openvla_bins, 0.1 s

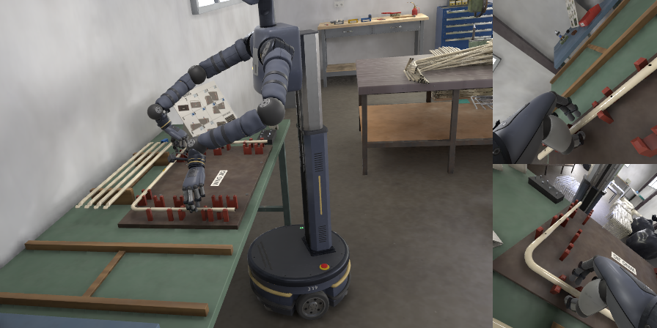R -313 -66 2112, 1 89 46, 98 8 -18, 28, tips 15 25 124, 23 68 125, 6 68 125, -10 40 66, -22 39 59. L -180 151 1549, 20 96 21, 24 -26 94, 28, tips 15 -26 124, 24 -68 125, 6 -68 125, -10 -40 66, -22 -39 59. Base. Camera 1562, -11 -92 -37

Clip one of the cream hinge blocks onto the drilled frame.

128 115 120 125 136 131 74 128 128 128 128 128 128 128 128 128 128 128 128 128 128 128 126 112 122 128 128 128 74 128 128 128 128 128 128 128 128 128 128 128 128 128 128 128 128 128 128
